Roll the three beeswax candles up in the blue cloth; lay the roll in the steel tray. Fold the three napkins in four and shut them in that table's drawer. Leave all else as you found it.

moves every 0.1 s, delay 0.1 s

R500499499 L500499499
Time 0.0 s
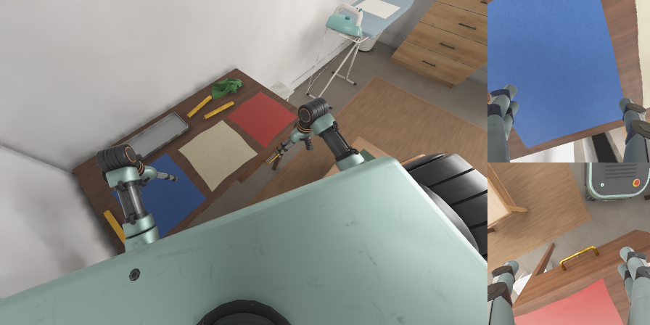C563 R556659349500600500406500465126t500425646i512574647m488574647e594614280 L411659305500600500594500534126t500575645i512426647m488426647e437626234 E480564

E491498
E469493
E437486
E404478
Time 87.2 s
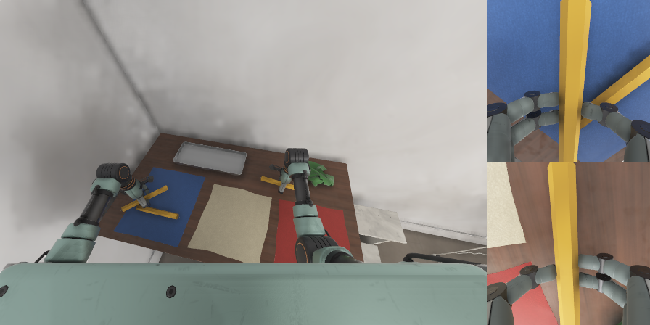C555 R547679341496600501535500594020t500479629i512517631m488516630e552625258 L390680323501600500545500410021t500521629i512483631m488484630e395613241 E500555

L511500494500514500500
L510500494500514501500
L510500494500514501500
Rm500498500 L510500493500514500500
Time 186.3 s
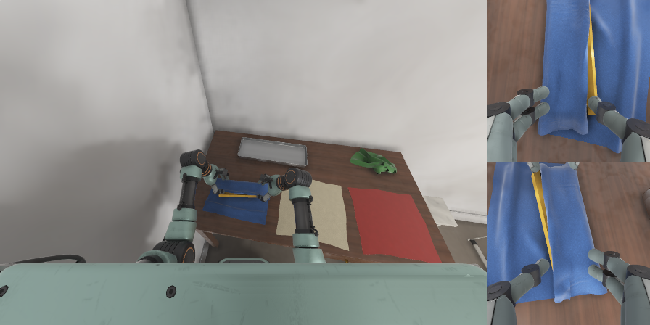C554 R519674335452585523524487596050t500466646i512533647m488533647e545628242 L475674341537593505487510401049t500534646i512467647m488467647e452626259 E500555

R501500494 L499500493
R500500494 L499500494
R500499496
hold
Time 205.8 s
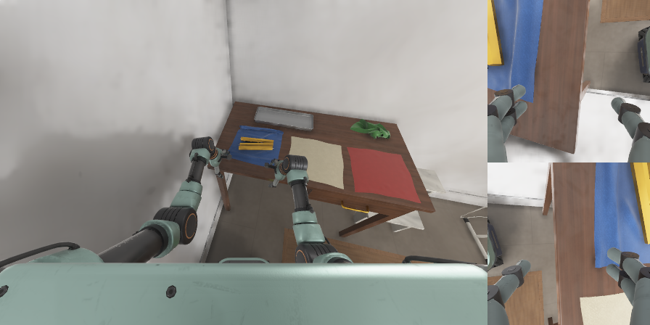C555 R537680361481590539521465591099t500441645i512557647m488557646e549626258 L474680376525593527481532407111t500565646i512437647m488437647e452616281 E500555

R504507508506501498500 L505507511506501499500
R503506507506500498500 L505506510505501499500
R503504507505500498500 L504504510504501499500
R503504505504501499500 L503503508504501499500
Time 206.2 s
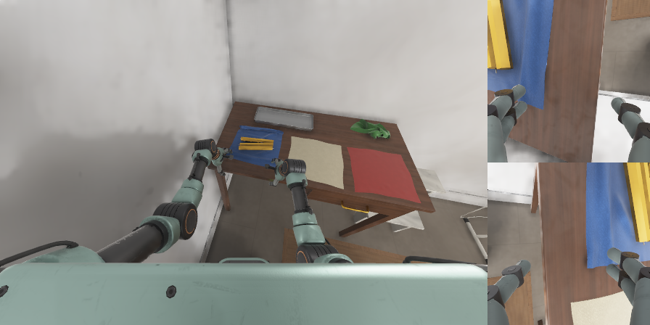C555 R538683364484588545520458588099t500441645i512557647m488557646e550626258 L476682381527591532480538410111t500565646i512437647m488437647e452614284 E500555

R502502503
R501500500501500500500 L500500500
hold
hold
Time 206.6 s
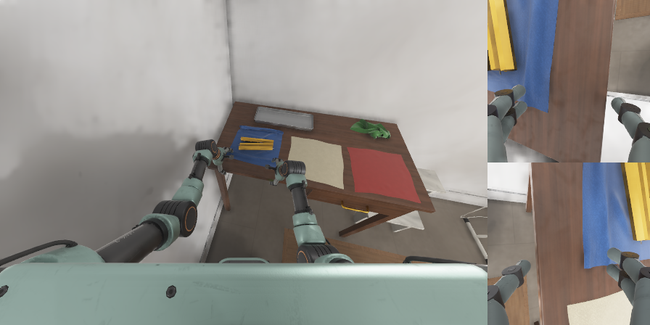C555 R539683365484587548520456587099t500441645i512557647m488557646e550627257 L476683382528590534479540411111t500565646i512437647m488437647e452614284 E500555

R499501499t500501500m500499500 L500500499
R499504499500500499500 L499503500
R499505500 L499504500
R498505500500501499500 L499505499
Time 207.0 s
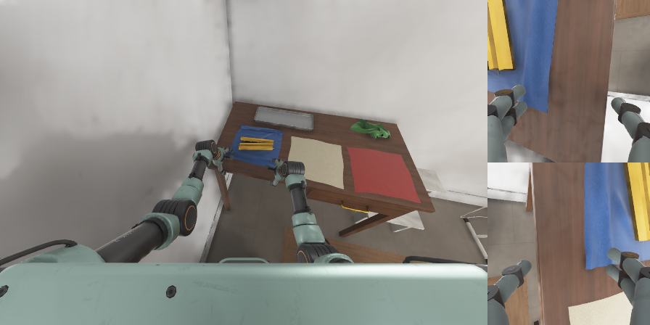C555 R538685365485587547520456587098t500442645i512557647m488557646e550626258 L476685382528590534479540411111t500565646i512437647m488437647e452613285 E500555

R498505500 L499506499
R498506499500501499500 L499506499499500501500
R499506500 L499505500
R499505500500500499500 L499505500
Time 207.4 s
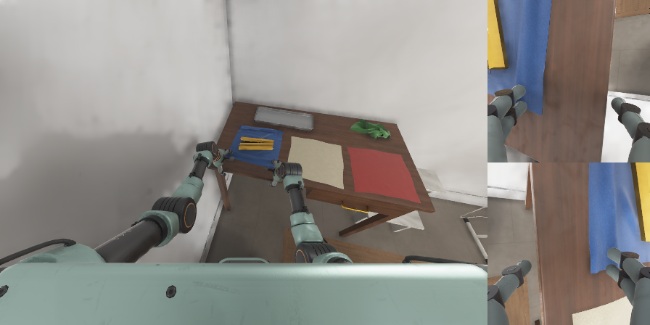C555 R538688365487587548521456587098t500442645i512557647m488557646e549626258 L476688382527590533479539410111t500565646i512437647m488437647e452612287 E500555

R499505499500500499500 L499505499
R499503499 L499503500
hold
R500499500
